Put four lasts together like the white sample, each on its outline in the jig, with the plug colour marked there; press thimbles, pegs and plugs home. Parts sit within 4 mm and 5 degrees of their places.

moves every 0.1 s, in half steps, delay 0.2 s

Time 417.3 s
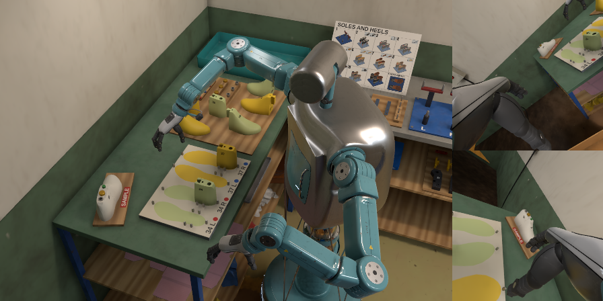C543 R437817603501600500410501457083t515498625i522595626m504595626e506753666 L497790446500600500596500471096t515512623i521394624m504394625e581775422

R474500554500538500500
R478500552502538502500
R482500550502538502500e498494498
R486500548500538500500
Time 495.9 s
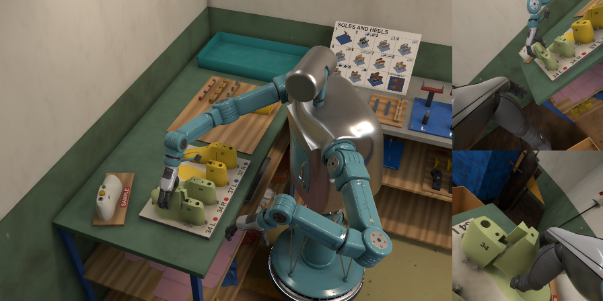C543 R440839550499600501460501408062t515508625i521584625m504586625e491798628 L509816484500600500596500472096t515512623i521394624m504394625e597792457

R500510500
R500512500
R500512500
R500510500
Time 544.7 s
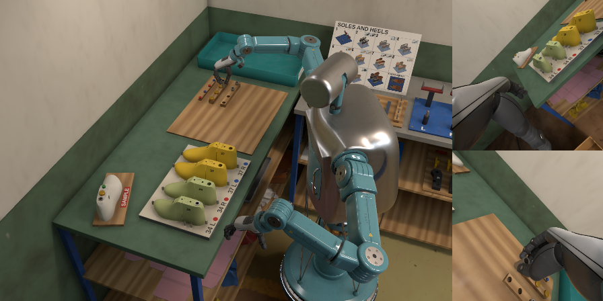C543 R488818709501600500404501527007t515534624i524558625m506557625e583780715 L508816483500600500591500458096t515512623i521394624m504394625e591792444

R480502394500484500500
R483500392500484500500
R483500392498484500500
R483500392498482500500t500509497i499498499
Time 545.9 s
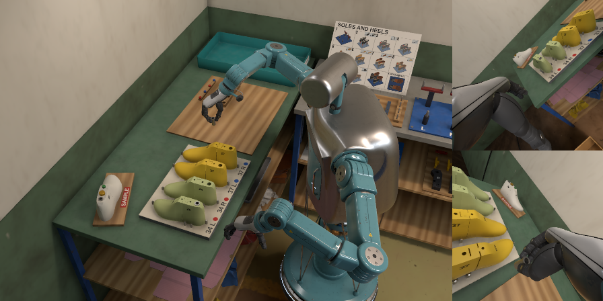C543 R478818640501600500401501487007t516535624i524558624m506557625e545781704 L508816483500600500591500458096t515512623i521394624m504394625e591792444

R495500392500472502500e436496442
R495500390500472502500
R495498392498472500500
R499500392498470500500
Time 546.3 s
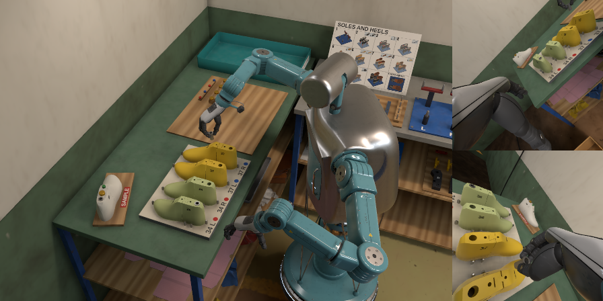C543 R476818616500600500405500468007t516535624i524558624m506557625e530781692 L508816483500600500591500458096t515512623i521394624m504394625e591792444

R499500392498468500500t499508498i500498500m500494497
R499500390500468500500e456496424
R499500390500470502500e460494420
R499500392498470502500e466498420
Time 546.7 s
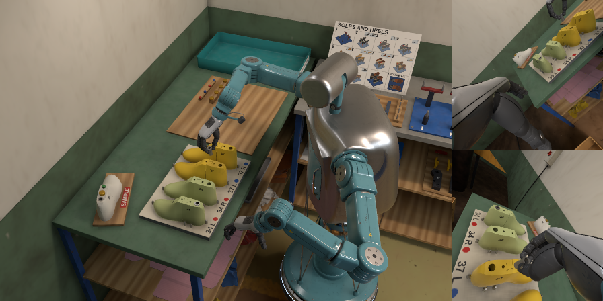C543 R475818593501600500415501447008t515535624i524558625m506557625e519781677 L508816483500600500591500458096t515512623i521394624m504394625e591792444

R498502400498472500500
R498504412498474500500
R498512442498484502500
R500520472498492502500
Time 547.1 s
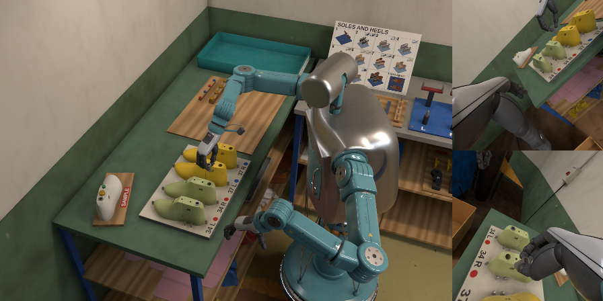C543 R475818571501600500428501431008t515535624i524558625m506556625e511781660 L508816483500600500591500458096t515512623i521394624m504394625e591792444

R500516494
R500506500500500500500
hold
hold
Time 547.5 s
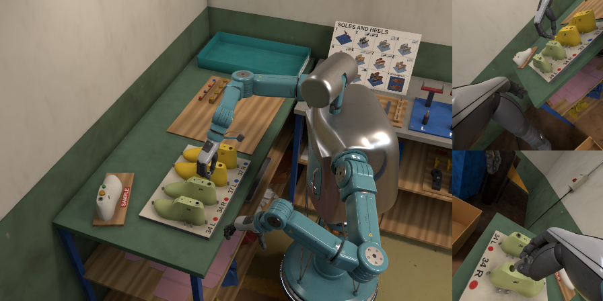C543 R475821565500600499432500426008t515535624i524558625m506556625e509783653 L508816483500600500591500458096t515512623i521394624m504394625e591792444

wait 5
R500504500500500504500
R502508500498500506500
R502510502498500508500
R502510502498500508500
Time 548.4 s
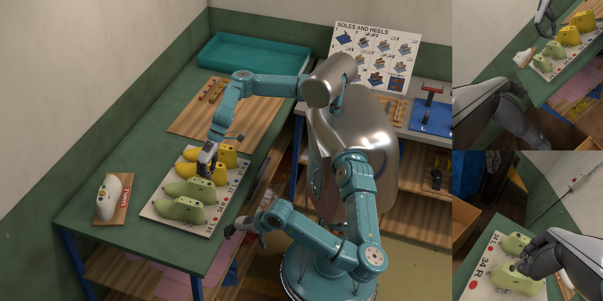C543 R475822565499600500432499427008t515535624i524558625m506556625e509783654 L508816483500600500591500458096t515512623i521394624m504394625e591792444

R500510500498500508500
R502510500498500506500
hold
hold
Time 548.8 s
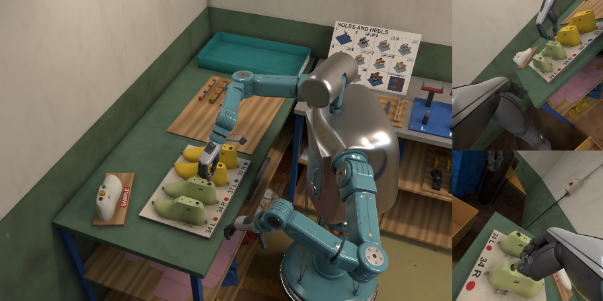C543 R475824565494600498432494427008t515535624i524558625m506556625e510785655 L508816483500600500591500458096t515512623i521394624m504394625e591792444

hold
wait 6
R498508500
R498516500
R498518500
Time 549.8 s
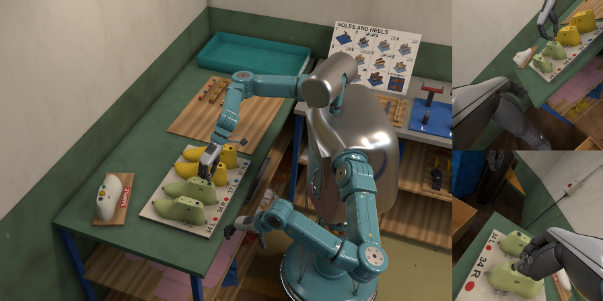C543 R475825565492600497432493427008t515535624i524558625m506556625e510785656 L508816483500600500591500458096t515512623i521394624m504394625e591792444

R500516500500502502500
R500512500500510502500
R500506498500520500500
R500504498500524500500e496494488
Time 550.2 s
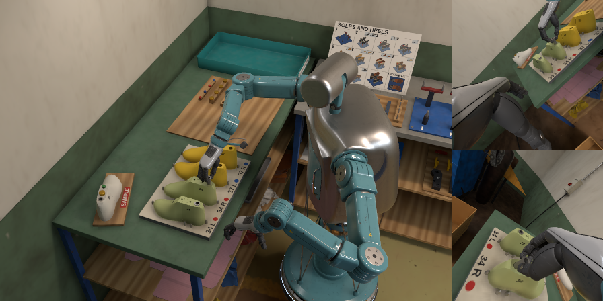C543 R475828565492600498431493428008t515535624i524558625m506556625e510787656 L508816483500600500591500458096t515512623i521394624m504394625e591792444

R500504500500524500500
R500502500500526500500
R500500500500524500500
R500500498500514500500
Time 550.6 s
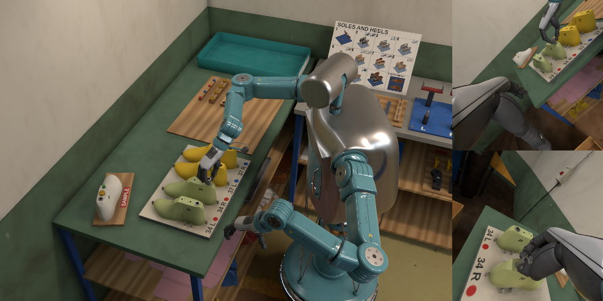C543 R475829565492600499420493441008t515535624i524558625m506556625e510787654 L508816483500600500591500458096t515512623i521394624m504394625e591792444

R500500500
hold
hold
R500500500500496500500
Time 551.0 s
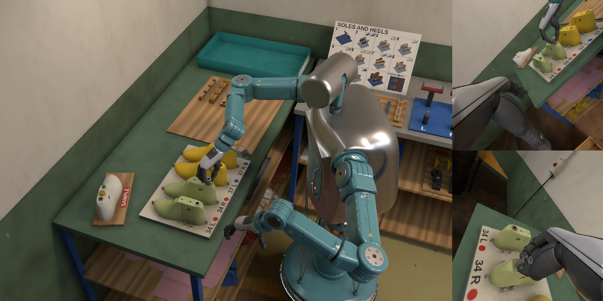C543 R475829565492600499415493448008t515535624i524558625m506556625e509787651 L508816483500600500591500458096t515512623i521394624m504394625e591792444

R500502500500492500500
R500502500500490500500
R500502500500490500500
R500502500500492500500
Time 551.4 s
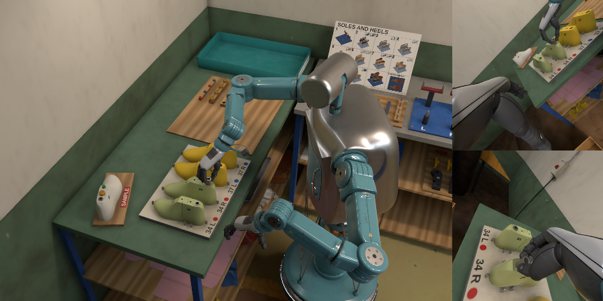C543 R475829565492600499416493446008t515535624i524558625m506556625e509787652 L508816483500600500591500458096t515512623i521394624m504394625e591792444

R500504500500490500500
R500504500500490500500
R500502500500490500500
R500502500500490500500
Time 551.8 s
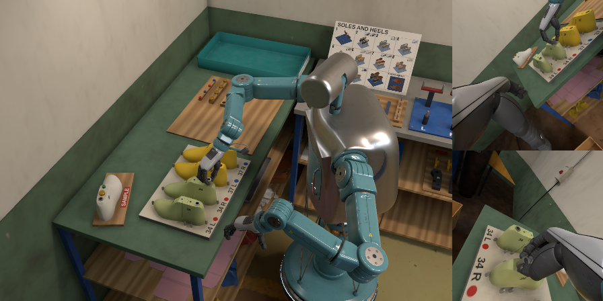C543 R475830565492600499421493440008t515535624i524558625m506556625e509788653 L508816483500600500591500458096t515512623i521394624m504394625e591792444

R500502502500492500500
R500502502500492500500
R500502500500490500500
R500504500500490500500
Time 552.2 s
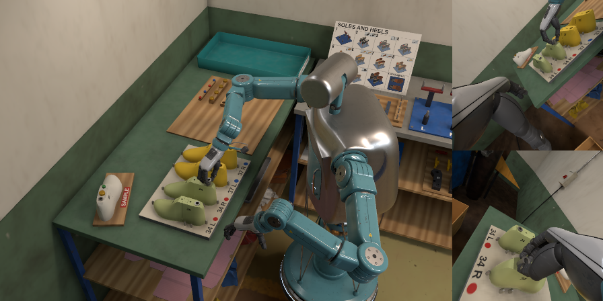C543 R475830565492600498425493434008t515535624i524558625m506556625e510788654 L508816483500600500591500458096t515512623i521394624m504394625e591792444

R500502500500490500500
R500502500500490500500
R500502500500492500500
hold
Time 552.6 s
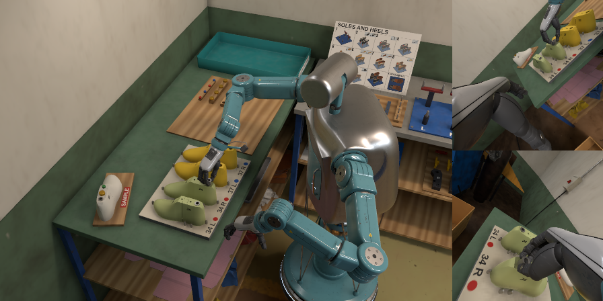C543 R475831565492600498430493429008t515535624i524558625m506556625e510789656 L508816483500600500591500458096t515512623i521394624m504394625e591792444

hold
hold
Rt499504499i500499500m500497498
Rt500499500i500499500m500499500
Ri500501500m500501500
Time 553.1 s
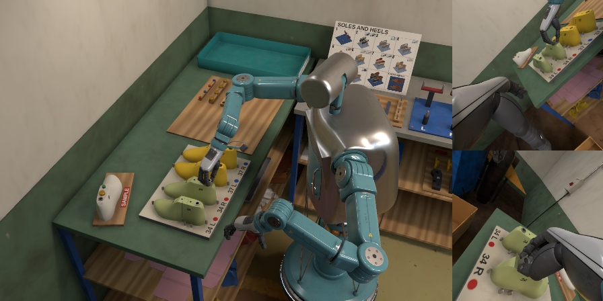C543 R475831565492600498432493427008t515535624i524558625m506556625e510789656 L508816483500600500591500458096t515512623i521394624m504394625e591792444

Rt500499500i500502500m500502500
Rt500499500i500503500m500502500
Rt500497500i500503500m500503500
Rt500493500i500506500m500508500
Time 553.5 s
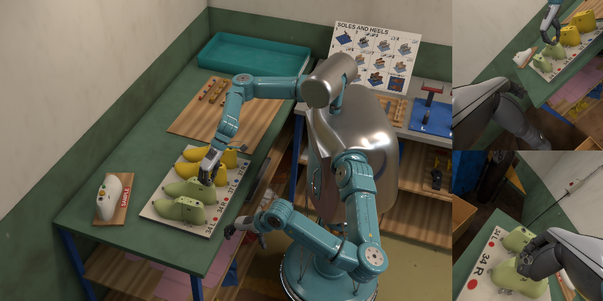C543 R475831565492600498432493427012t515533624i524560625m506559625e510789656 L508816483500600500591500458096t515512623i521394624m504394625e591792444

Ri500506500
Rt500497500
hold
Rm500501500
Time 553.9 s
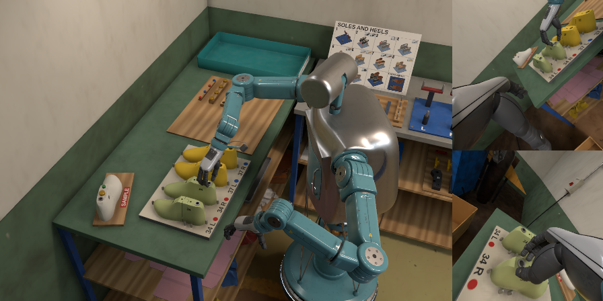C543 R475831565492600498432493427025t515526624i524566625m506566625e510789656 L508816483500600500591500458096t515512623i521394624m504394625e591792444

hold
R500492500
R500476500
R492472492500498496500
R478482478504498488500
R474494474504500488500
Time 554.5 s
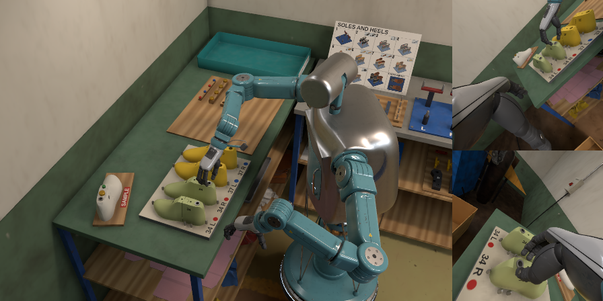C543 R475830565492600498432493427026t515526624i524567625m506567625e510788656 L508816483500600500591500458096t515512623i521394624m504394625e591792444

R482500482502500492500
R492508492
R498516498e500500496
R500520500
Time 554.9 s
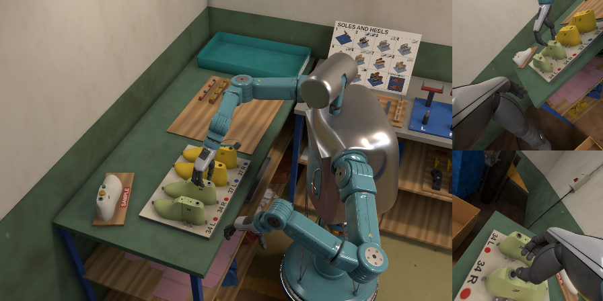C543 R471827561499600500433499426026t515526624i524567625m506567625e509786649 L508816483500600500591500458096t515512623i521394624m504394625e591792444

R500518500
R500518500
R500516500
R500516500
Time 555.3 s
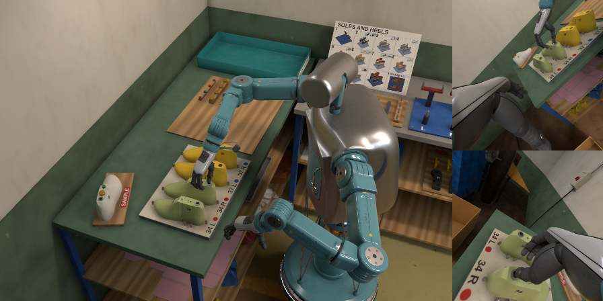C543 R471830561499600500433499426026t515526624i524567625m506567625e509787649 L508816483500600500591500458096t515512623i521394624m504394625e591792444

R500518500
R500524500
R500528502
R498530502
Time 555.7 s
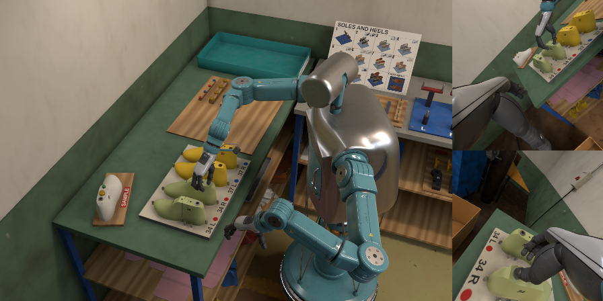C543 R471832561499600499433499426026t515527624i524567625m506567625e509788649 L508816483500600500591500458096t515512623i521394624m504394625e591792444

hold
hold
R498506502t501500501
R498480504t501498501i500502500m500501500
